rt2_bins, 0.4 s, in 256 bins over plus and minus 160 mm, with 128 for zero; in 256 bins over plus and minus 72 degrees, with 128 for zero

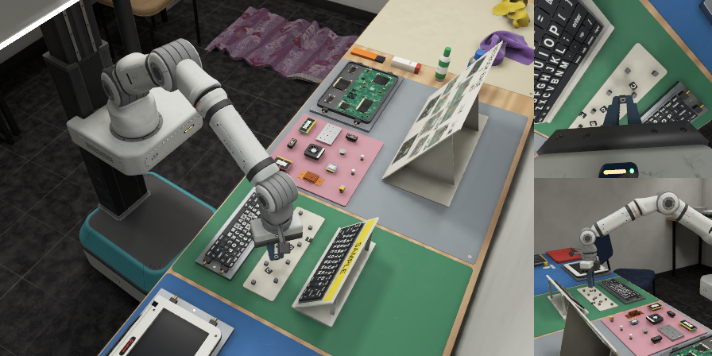R 717 -162 49, 0 0 -100, -62 -78 0, 12. Camera 1119 -731 1085, -40 54 -74, 80 60 -1

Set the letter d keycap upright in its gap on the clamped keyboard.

0 97 145 128 128 128 195 234
